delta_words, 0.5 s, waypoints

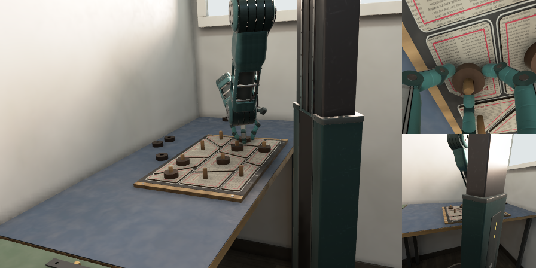R 151 434 1454, 0 100 0, -94 0 -34, 47, tips 0 -32 153, 27 16 152, -28 16 152. Base. Camera 1287, -2 27 96, 100 6 0

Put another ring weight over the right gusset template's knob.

R left 23 up 54 near 8 tipaway 1 ccw 5 open 17t500492500i508504500m493504500 B500500500
